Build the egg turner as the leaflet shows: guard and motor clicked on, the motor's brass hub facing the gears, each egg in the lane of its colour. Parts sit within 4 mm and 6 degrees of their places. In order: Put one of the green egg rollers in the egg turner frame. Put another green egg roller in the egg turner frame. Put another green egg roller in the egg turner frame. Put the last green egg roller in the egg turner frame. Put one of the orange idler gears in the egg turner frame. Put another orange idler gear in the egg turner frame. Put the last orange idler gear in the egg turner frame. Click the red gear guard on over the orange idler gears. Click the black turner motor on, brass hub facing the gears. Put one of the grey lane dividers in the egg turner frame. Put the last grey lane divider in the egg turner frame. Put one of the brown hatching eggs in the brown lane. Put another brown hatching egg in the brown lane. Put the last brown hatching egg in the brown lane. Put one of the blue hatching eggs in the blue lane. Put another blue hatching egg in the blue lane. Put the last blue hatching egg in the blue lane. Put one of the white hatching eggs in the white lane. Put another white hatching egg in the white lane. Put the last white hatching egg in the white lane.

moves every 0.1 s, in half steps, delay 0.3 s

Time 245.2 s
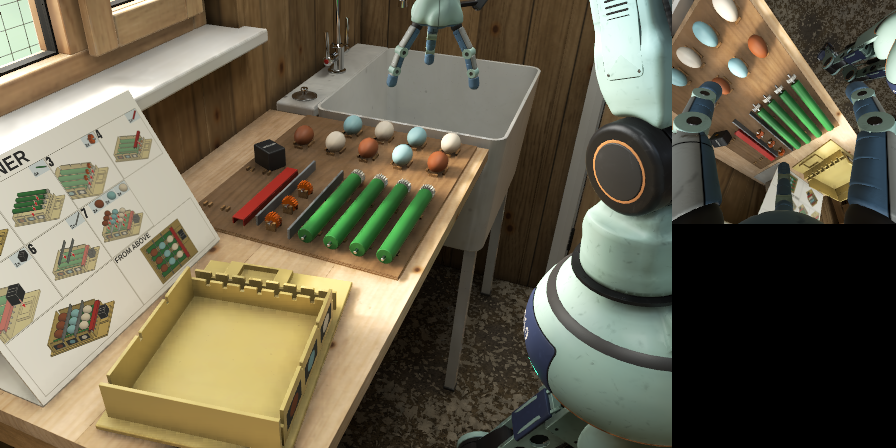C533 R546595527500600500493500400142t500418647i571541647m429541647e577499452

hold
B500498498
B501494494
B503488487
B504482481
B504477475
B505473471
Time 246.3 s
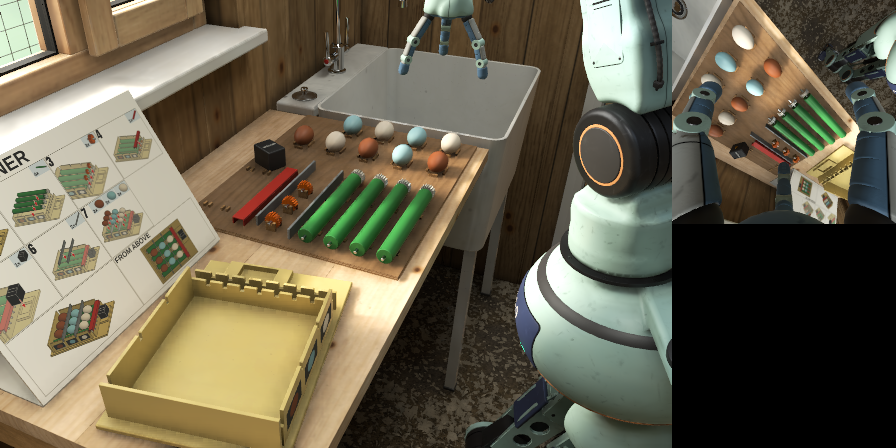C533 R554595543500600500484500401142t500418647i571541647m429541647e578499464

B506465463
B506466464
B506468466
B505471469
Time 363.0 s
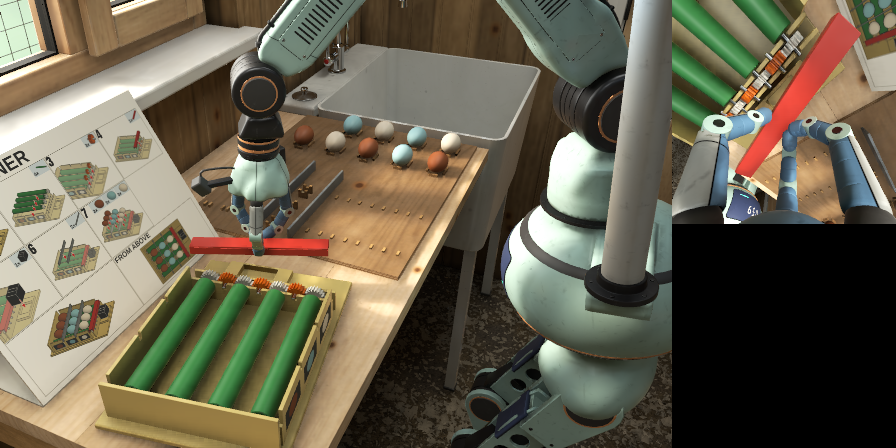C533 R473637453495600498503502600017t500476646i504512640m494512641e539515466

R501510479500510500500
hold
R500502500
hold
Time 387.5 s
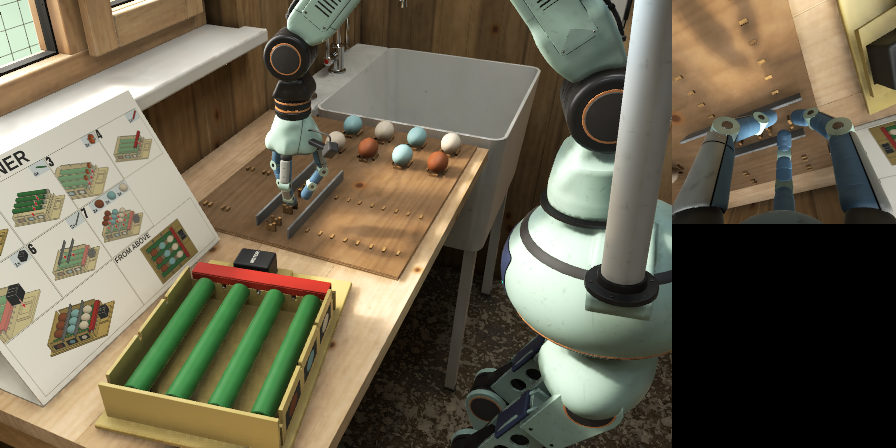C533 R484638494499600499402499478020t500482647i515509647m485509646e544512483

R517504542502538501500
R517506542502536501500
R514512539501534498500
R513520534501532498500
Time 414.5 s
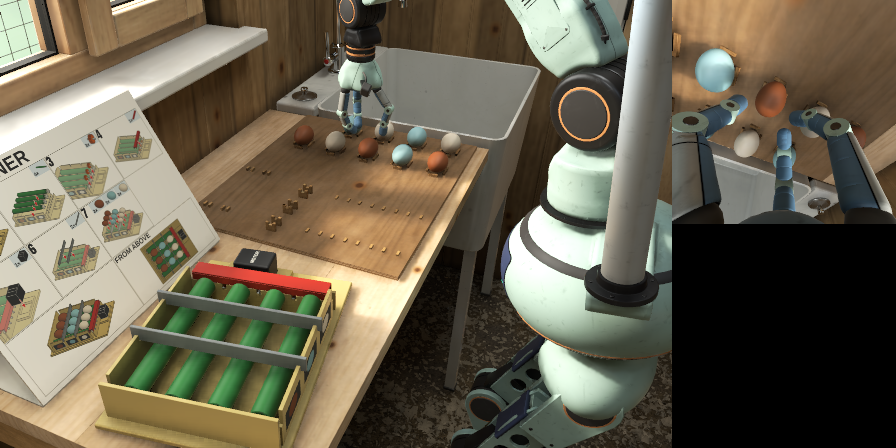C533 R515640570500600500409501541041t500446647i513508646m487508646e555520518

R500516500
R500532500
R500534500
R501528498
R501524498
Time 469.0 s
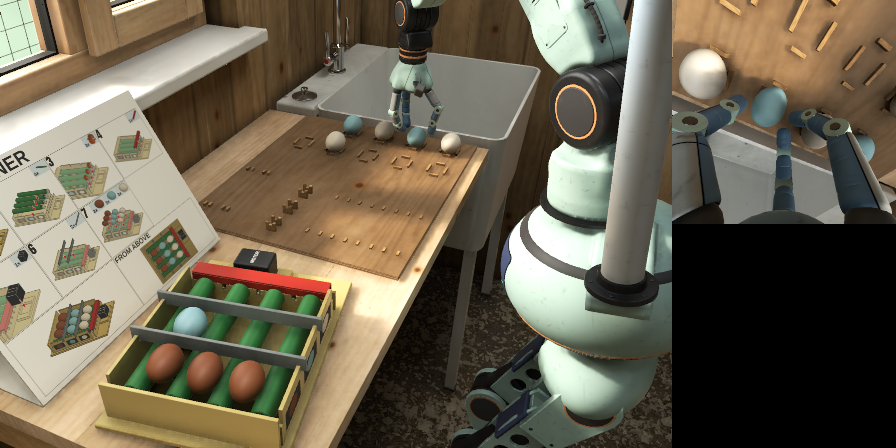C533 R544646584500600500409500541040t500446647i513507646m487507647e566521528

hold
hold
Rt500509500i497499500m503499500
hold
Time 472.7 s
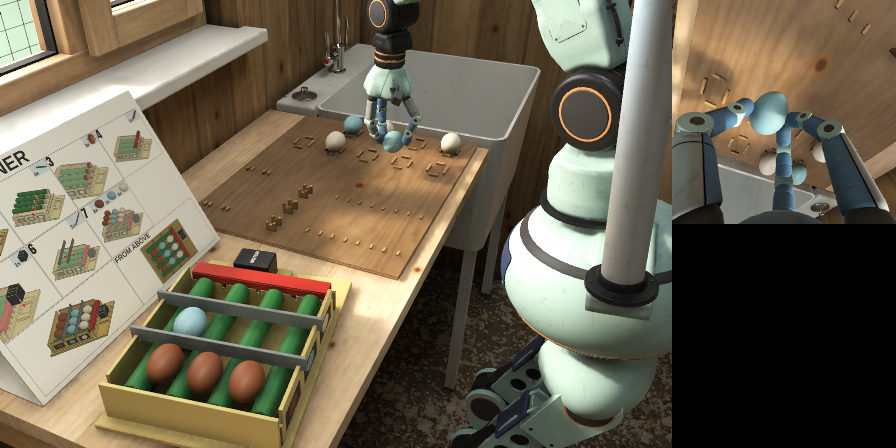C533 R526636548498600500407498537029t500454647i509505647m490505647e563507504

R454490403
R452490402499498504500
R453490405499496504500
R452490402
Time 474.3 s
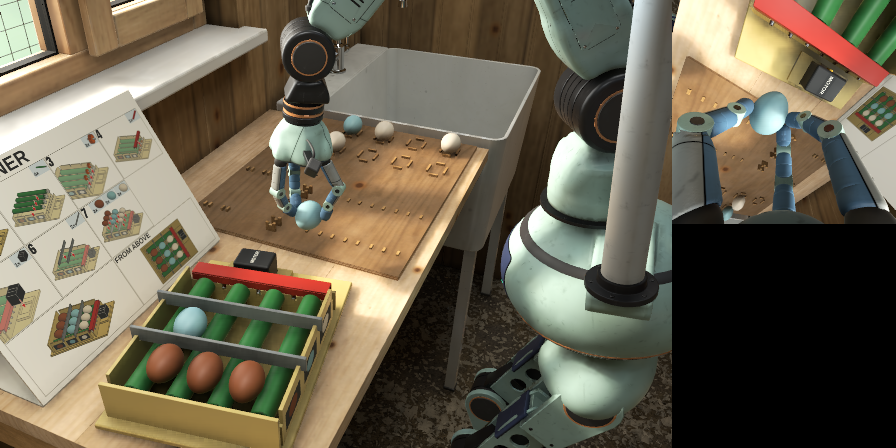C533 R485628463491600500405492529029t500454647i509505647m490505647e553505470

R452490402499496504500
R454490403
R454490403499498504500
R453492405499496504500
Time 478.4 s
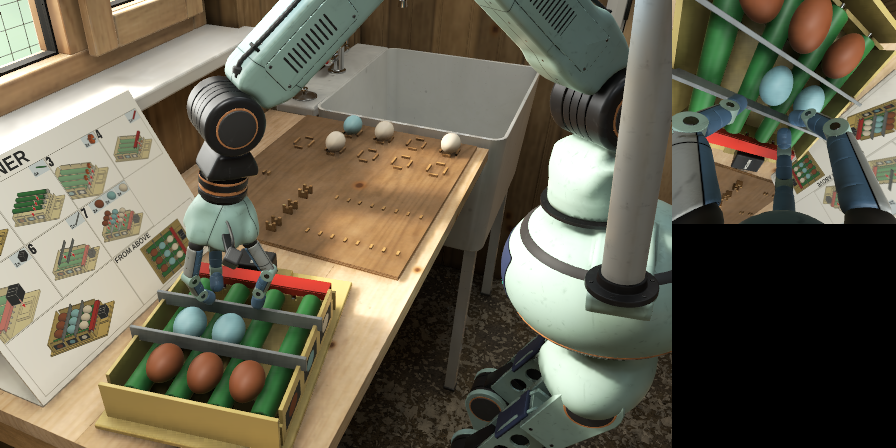C533 R463631420487599498404488523041t500445647i513507647m487508647e537520450

R525500602501504498500
R526500605501504498500
R525498602501502496500
R525500602501502496500
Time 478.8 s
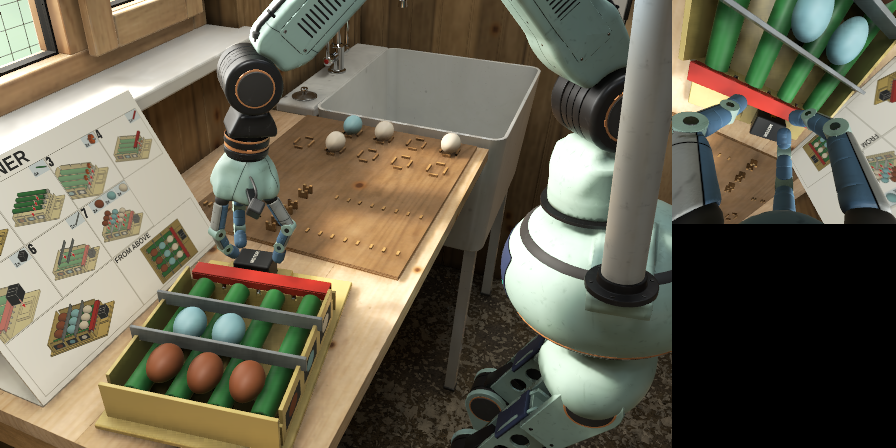C533 R468629443489599498404490525041t500445647i513507647m487508647e542513461

R523500602501504498500
R526500605501504498500
R525500602501504496500
R525500602
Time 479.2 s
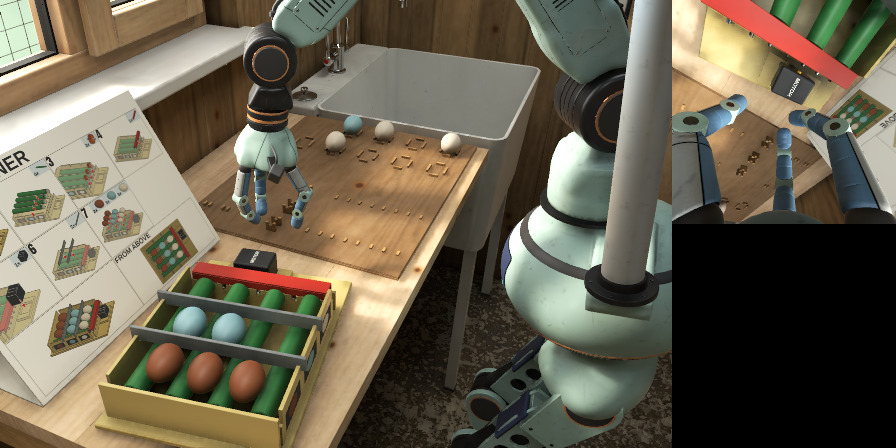C533 R474629465491600498404491527041t500445647i513507647m487508647e546510471

R523500602503502497500
R525500602503504499500
R525500602501504498500
R526500605501504496500
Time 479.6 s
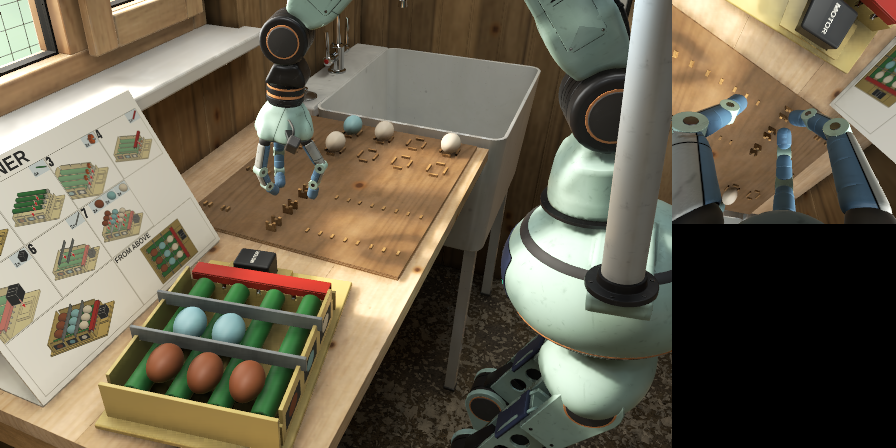C533 R480629488492600498405493530041t500445647i513507647m487508647e549508480

R523500602
R525500604501502498500
R525500602501504498500
R526500605
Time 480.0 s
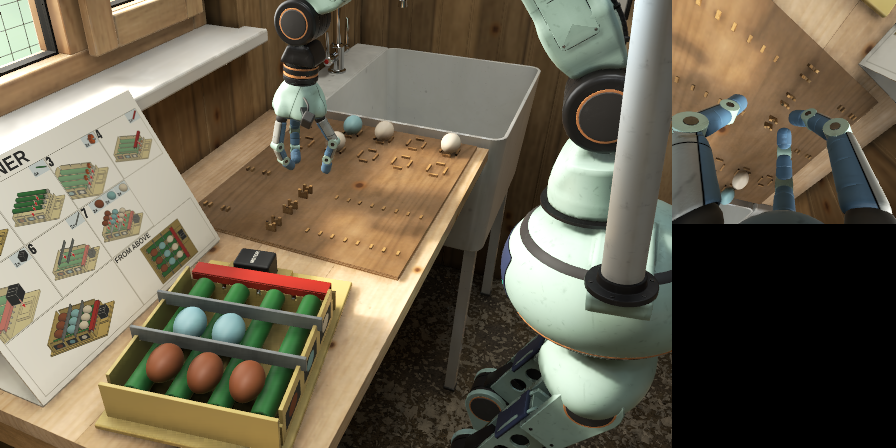C533 R485629510494600499406495532041t500445647i513507647m487508647e550509488

R525500602503502497500
R525500602503504497500
R523502602501504498500
R525500604501502498500
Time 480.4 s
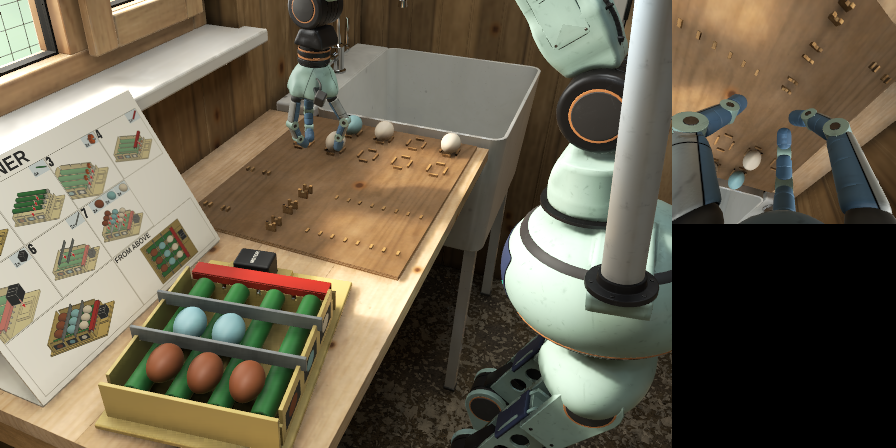C533 R491629533495600498406496534041t500445647i513507647m487508647e551511498

R525500602501502496500
R525500602501504496500
R523502602
R525504604503504499500
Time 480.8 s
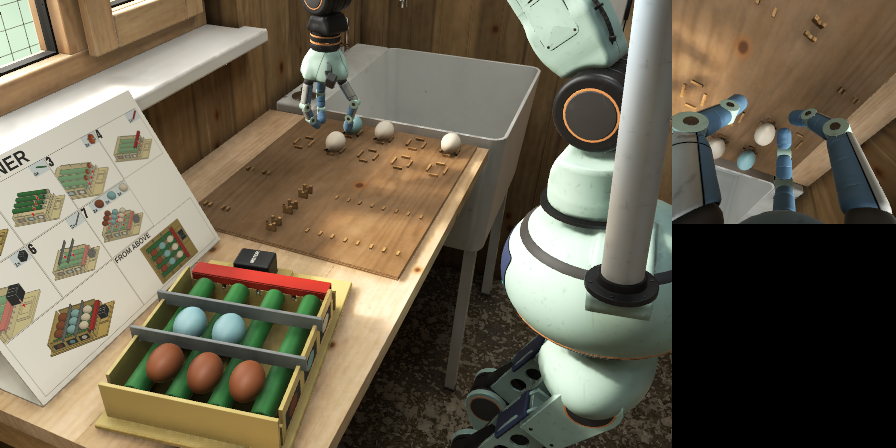C533 R497629555497600499407497536041t500445647i513507647m487508647e551516508

R525510602
R523516597501502498500
R521524586501502498500
R517532572503502499500
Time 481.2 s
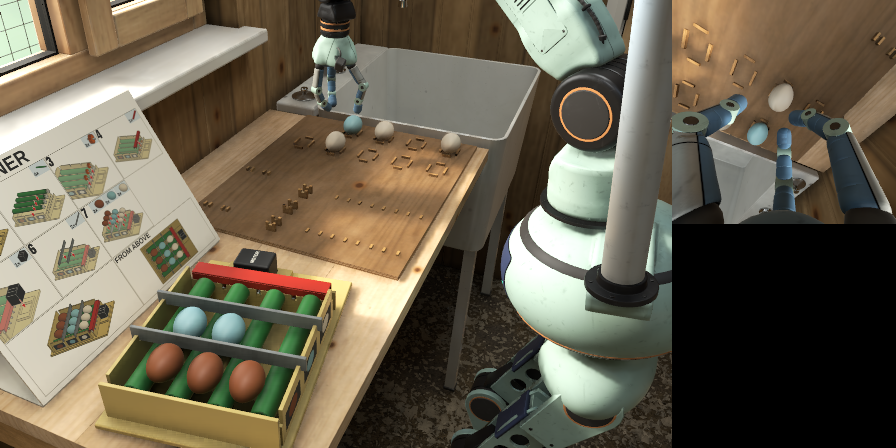C533 R502629578499600499408499538041t500445647i513507647m487508647e551524520

R512538549503502499500
R507540528
R502528511
R501512504
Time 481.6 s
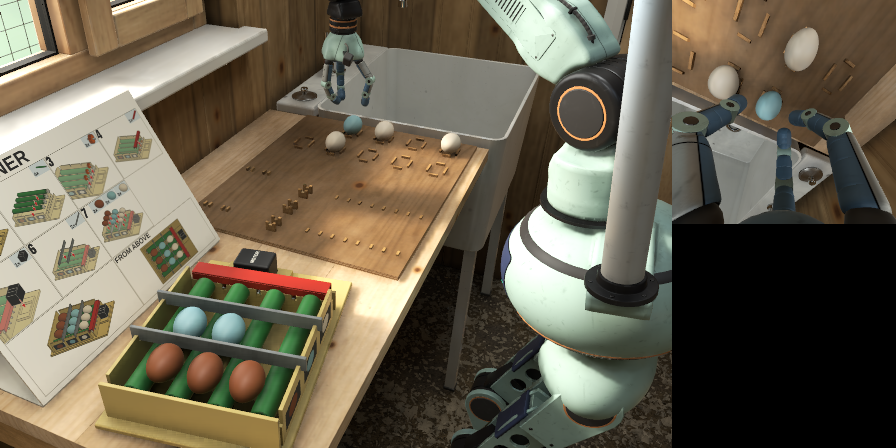C533 R507634597500600499408500540041t500445647i513507647m487508647e551536532

R500502500
hold
hold
hold
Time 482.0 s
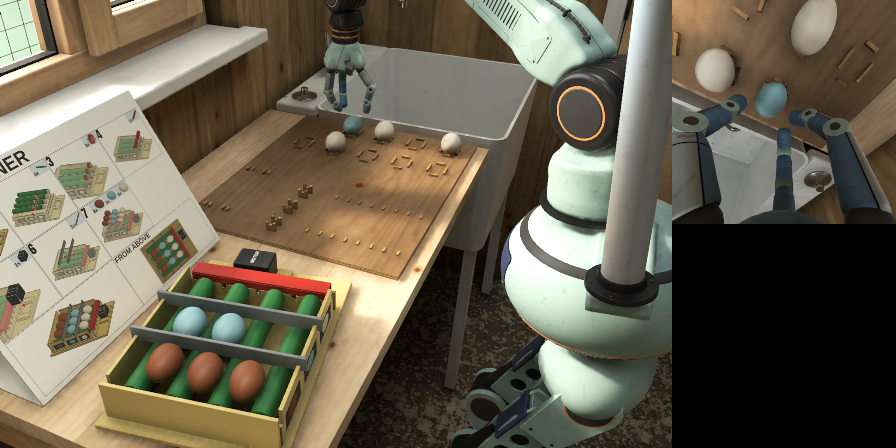C533 R508640601500600500409501540041t500445647i513507647m487508647e551541535

R500516500500502500500
R500532500
R498534499
R498528499
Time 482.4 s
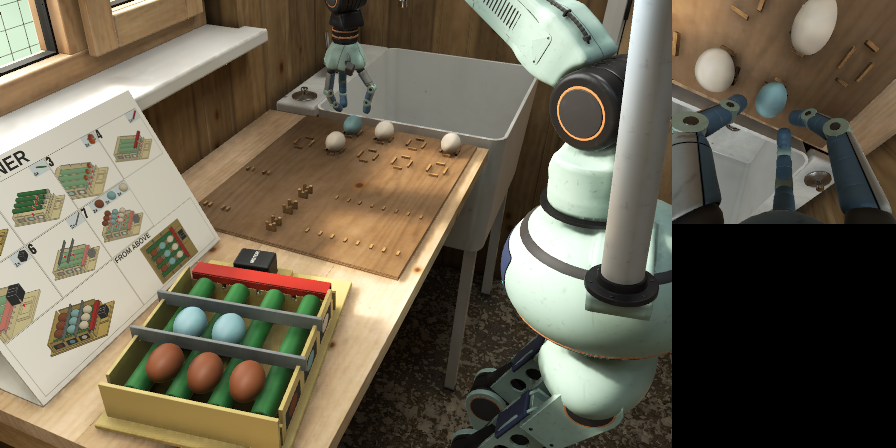C533 R508641601500600500409500541041t500445647i513507647m487508647e551541535

R501524498
R501520498
R500512500
hold
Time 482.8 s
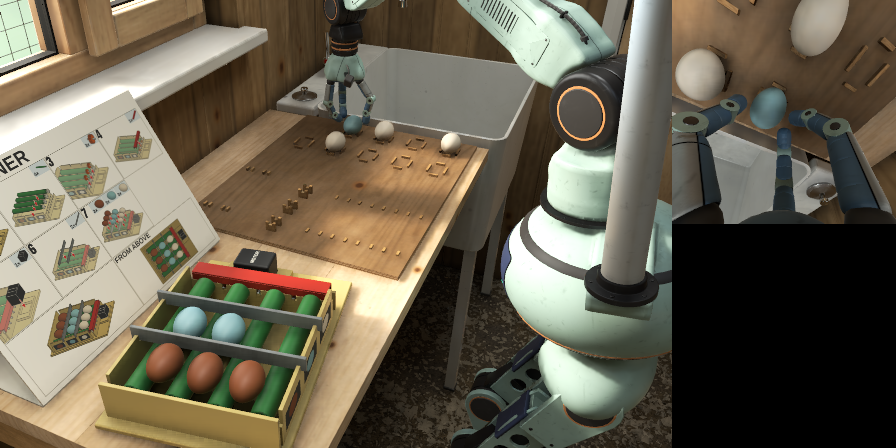C533 R508648601500600500409501541041t500445647i513507647m487508647e550545536

hold
hold
Rt500510499i497499500m502498500
hold
Rt500509500m503498500
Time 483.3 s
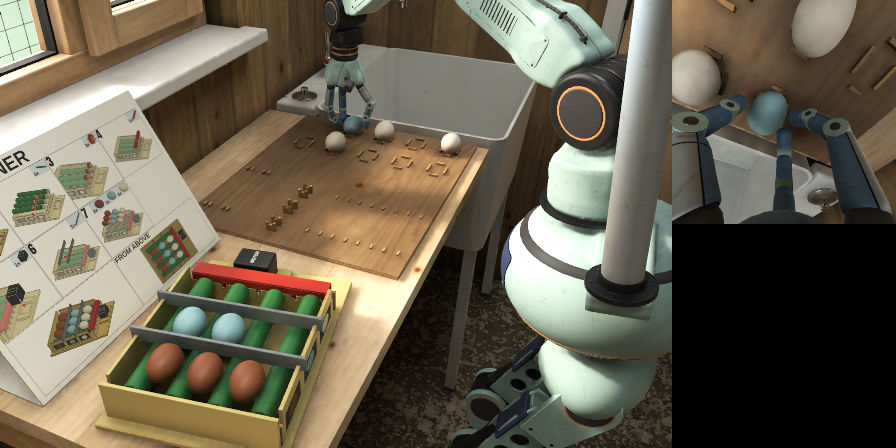C533 R508650601500600500409500541041t500445647i513507647m487508647e549546536

Rt500507500i497498500m503498500
Rt500507500
Ri497498500m504498499
Ri497497499m504497498
Ri496496498
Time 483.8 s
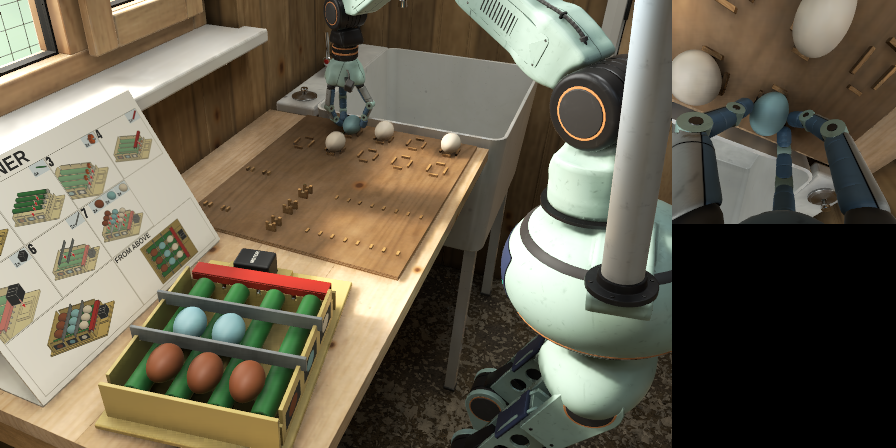C533 R508650601500600500409500541032t500453647i511507647m489507648e550546536

Ri495496497
Ri495496497m503497499
hold
hold
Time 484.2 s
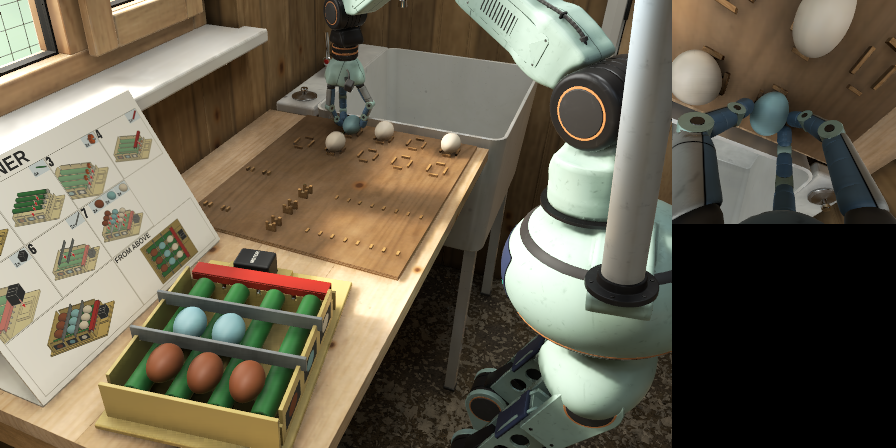C533 R508649601500600500409500541031t500454647i510506648m490507648e550546536

hold
R499500502
R499492502
R500482500
R500470500
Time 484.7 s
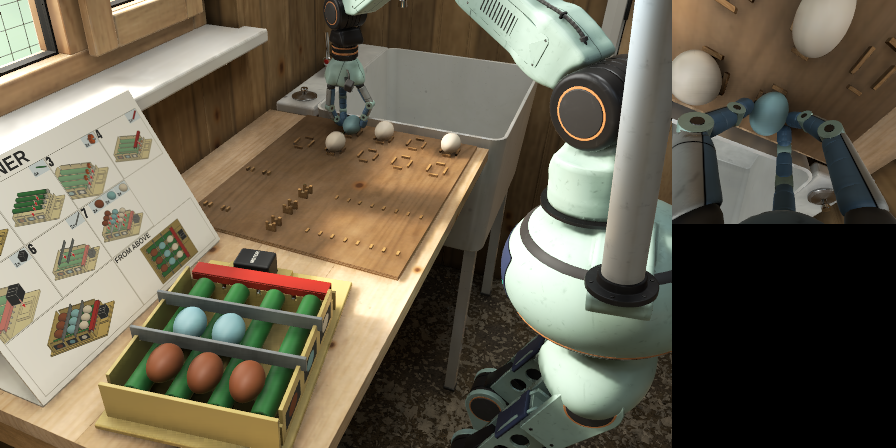C533 R508649601500600500409500541030t500453647i509506647m490506648e550546536

R500466500
R500478500
R500492500
hold
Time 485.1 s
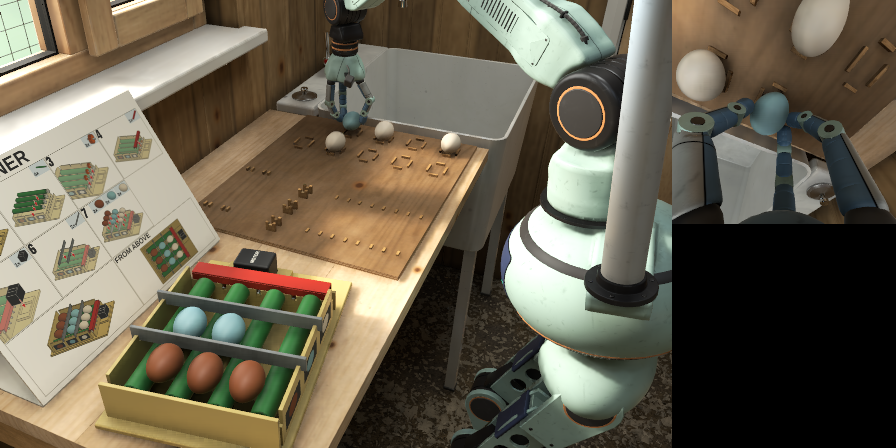C533 R508646601500600500409500541030t500454647i509506647m489507648e550544536

hold
R497476484
R494454464
R490458433
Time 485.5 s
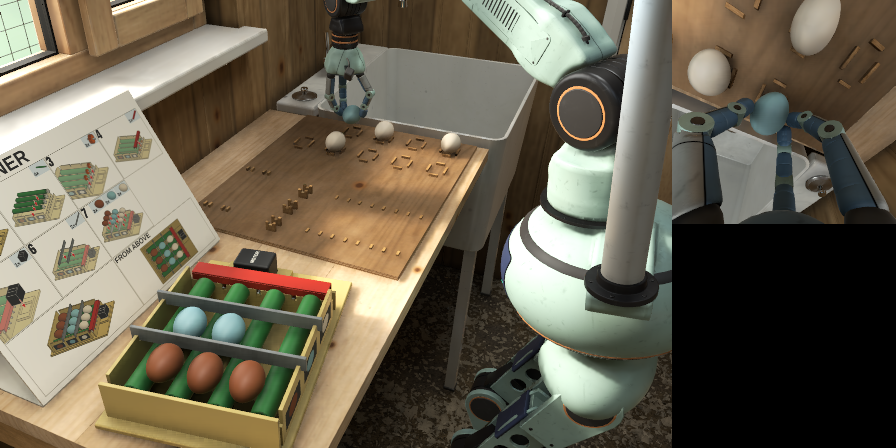C533 R508643601500600500409500541030t500454647i509506647m489507648e550543535

R486480408499498502500
R481490398499496502500
R482492396499496502500
R484492397499496502500
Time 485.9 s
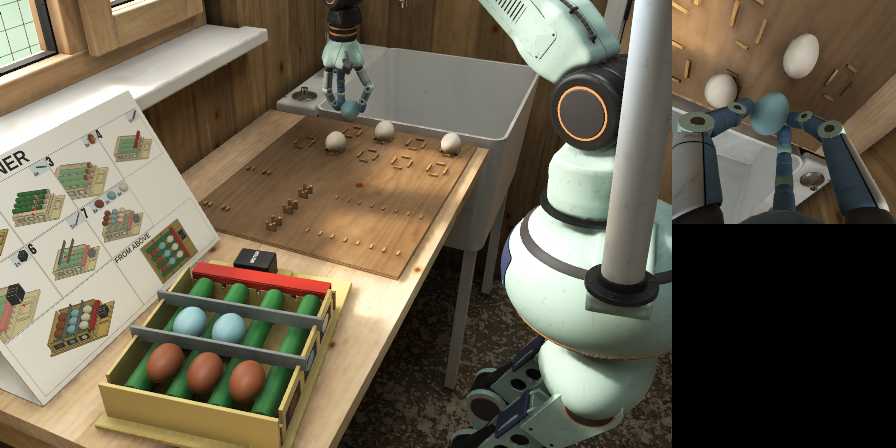C533 R506636590500600500409500541030t500454647i509506647m489507648e551534529

R484492395
R482490394499498502500
R482492396499496502500
R482492394
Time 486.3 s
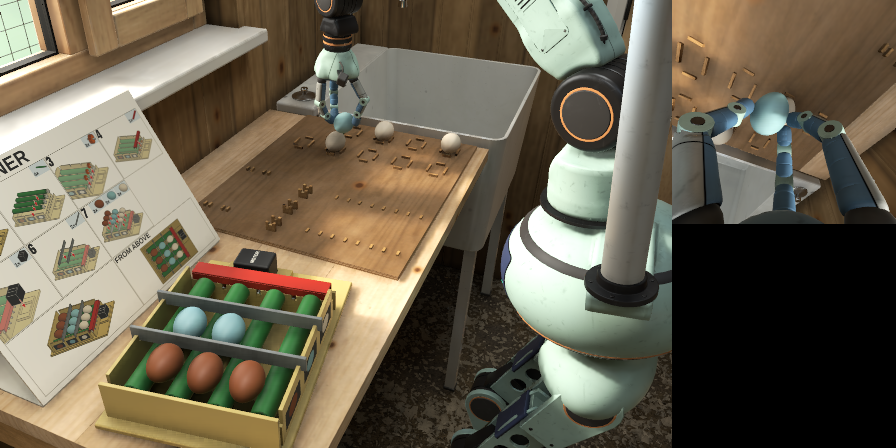C533 R502634568498600501408498538030t500454647i509506647m489507648e551522517

R484492397499496502500
R482490394
R482492396499498502500
R482492394497496501500
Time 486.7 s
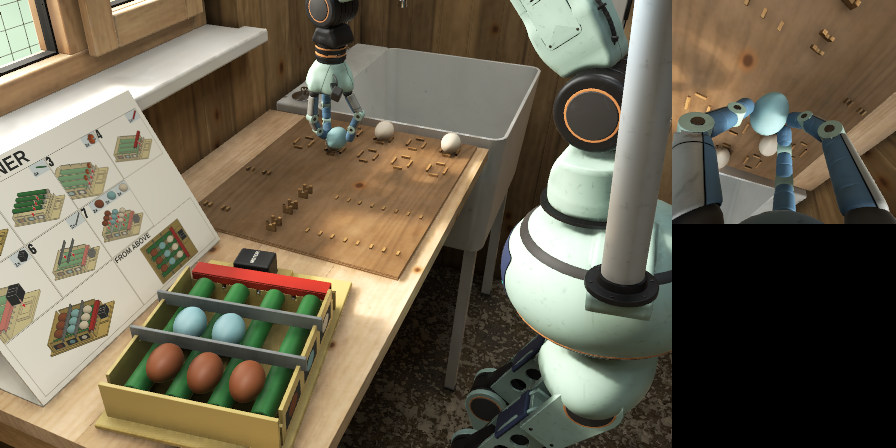C533 R498633545497600501407497536030t500454647i509506647m489507648e552514504

R483492398497496501500
R484492397499498502500
R482492396499498502500
R482492396499496502500
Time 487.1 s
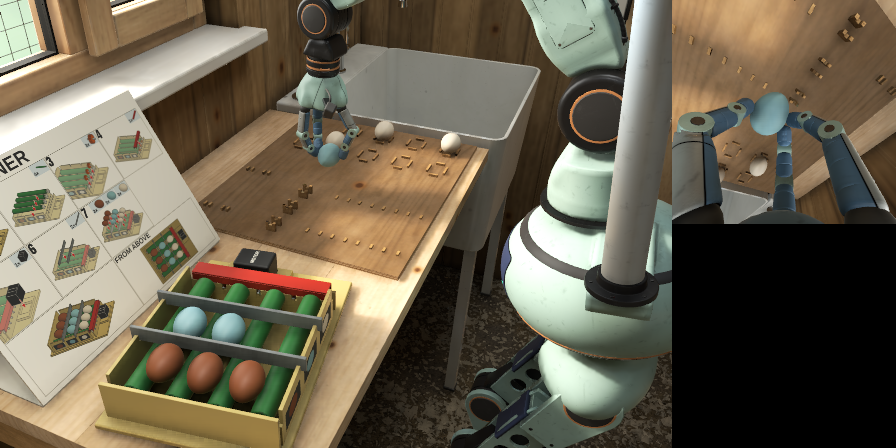C533 R494631522495600501406495534030t500454647i509506647m489507648e553509493

R482492396499496502500
R482492396499496502500
R482492396
R482492396499496502500
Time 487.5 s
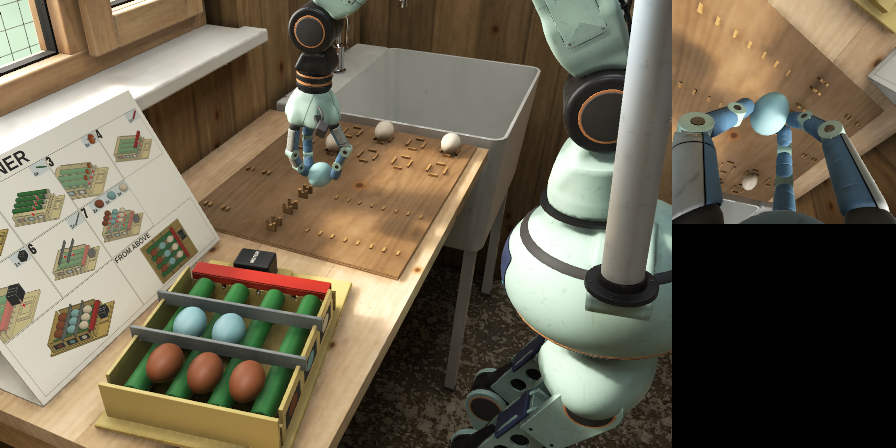C533 R490629499494600502405494532030t500454647i509506647m489507648e554506484

R482492394
R482492394497496503500
R483492398
R482492396499496502500
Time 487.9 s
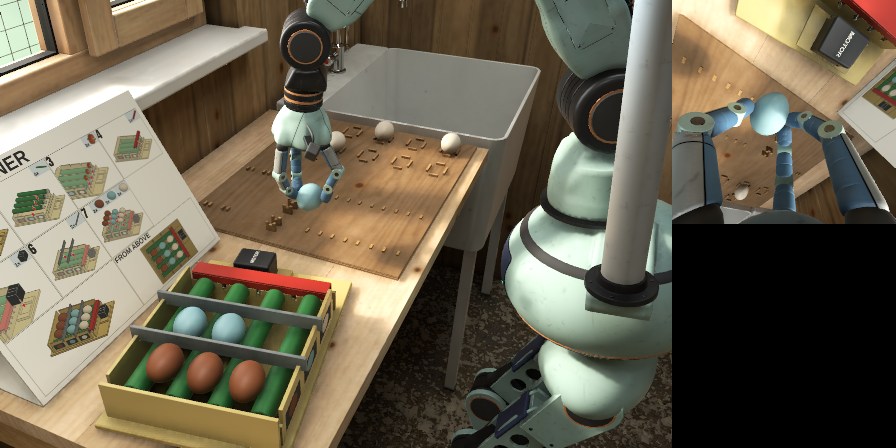C533 R486628476493600502405492529030t500454647i509506647m489507648e554505475

R481492393
R482492394499496502500
R482492396
R481492398499496502500
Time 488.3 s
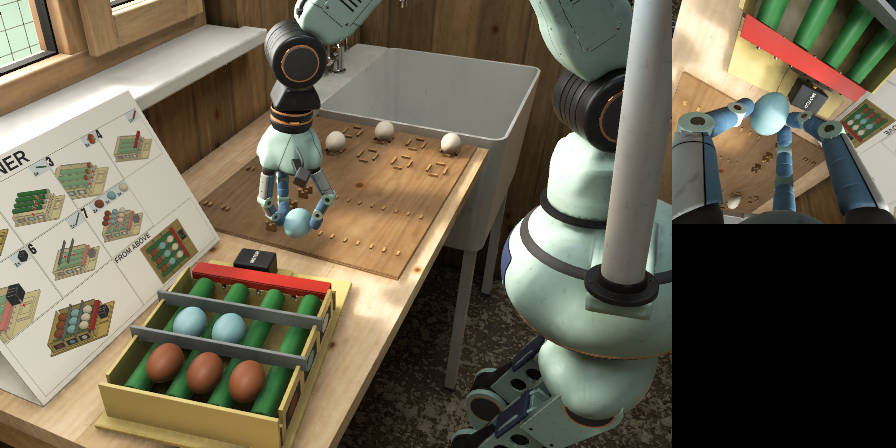C533 R482626454491600502404491527030t500454647i509506647m489507648e552505467

R482492396499496504500
R484492397
R483496398499496502500
R485514416
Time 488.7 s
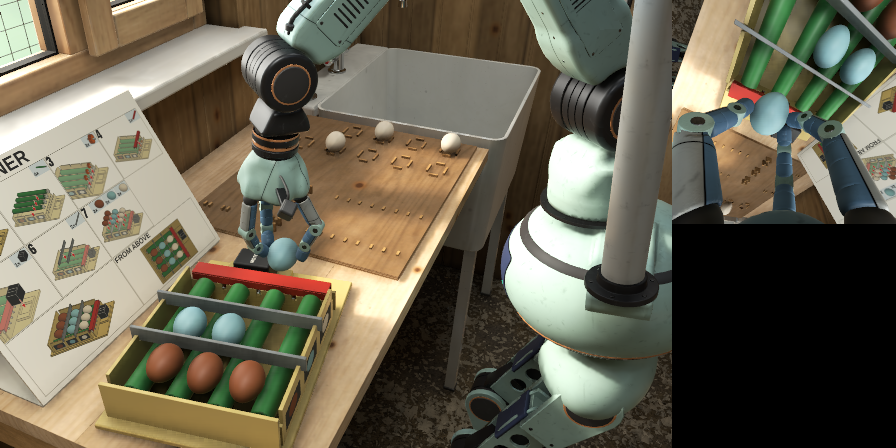C533 R478624431490599502404490525030t500454647i509506647m489507648e549508458

R489534437499498502500
R495546466
R499546491
R499530502
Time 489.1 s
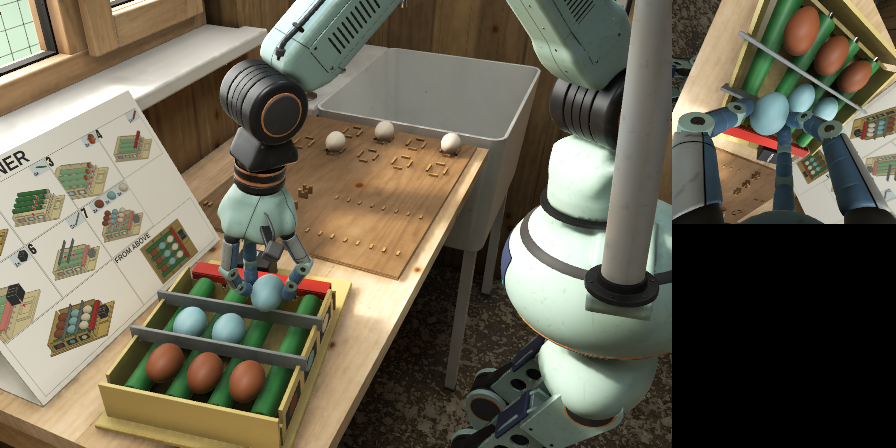C533 R475626411488599502403488523030t500454647i509506647m489507648e545514447

R499514502
hold
hold
hold
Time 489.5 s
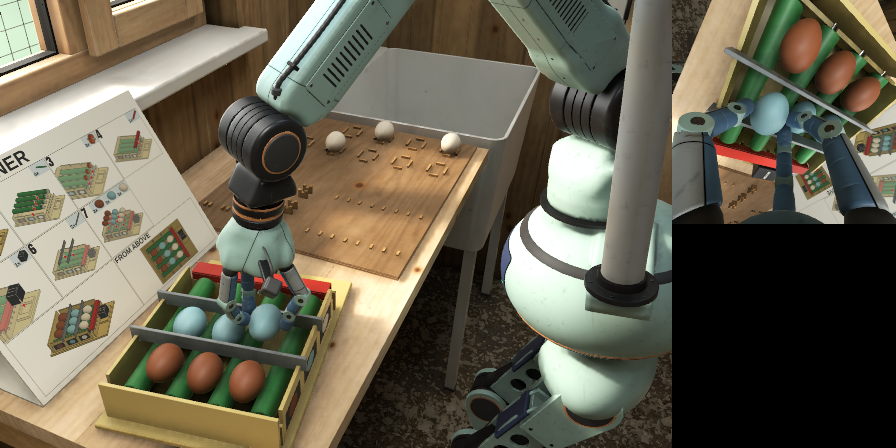C533 R474634408488599502403488522030t500454647i509506647m489507648e541518443

R502516501
R502532501
R500534500
R500526500
R500514500
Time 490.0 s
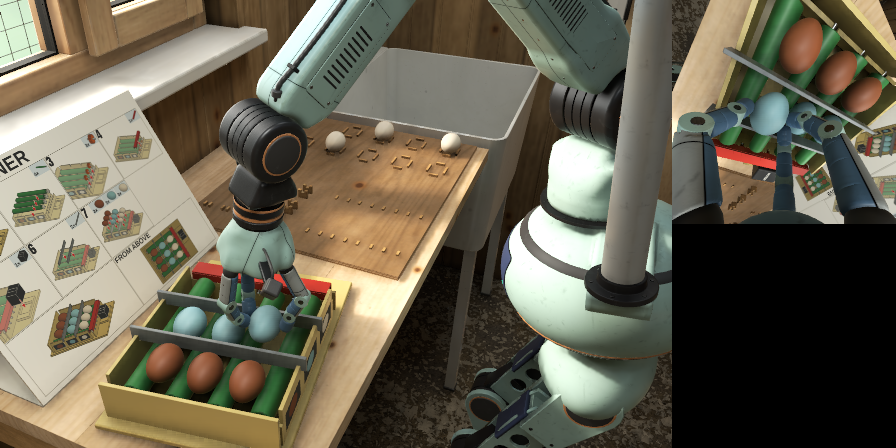C533 R474635408488599502403488522030t500454647i509506647m489507648e540519443

hold
hold
Rt500490500i503501500m500499500
Rm501500500
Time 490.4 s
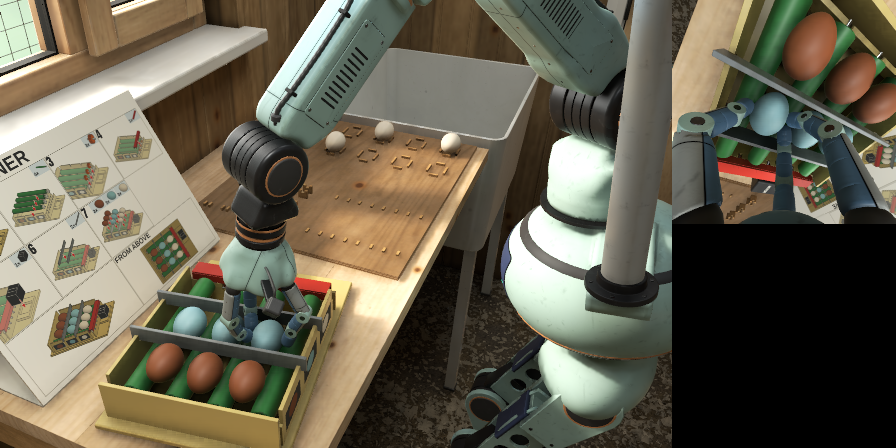C533 R475641408488599502403488522030t500454647i509506647m489507648e538521442

Rt500490500i502502500m501500500
Ri502502500m500501500
Rt500499500i501501500m499500500
Rt500501500
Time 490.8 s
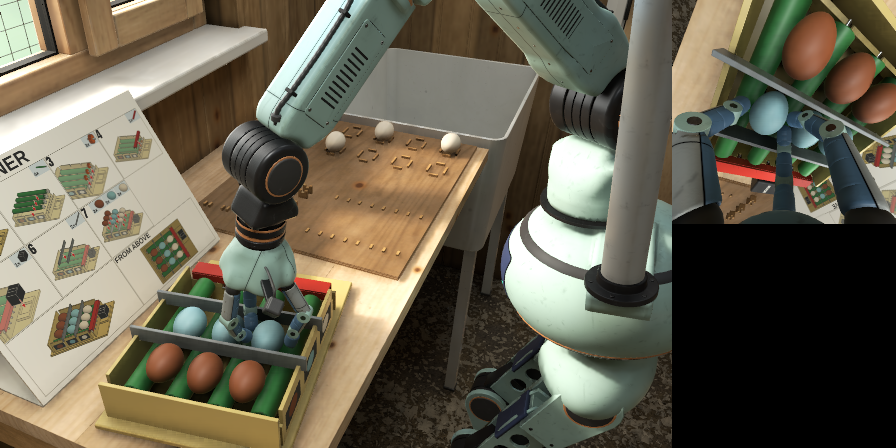C533 R474641408488599502403488522036t500447647i511506647m489506648e538521442

Rt500502500
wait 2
R500474500
R502448507
R504442536500502500500
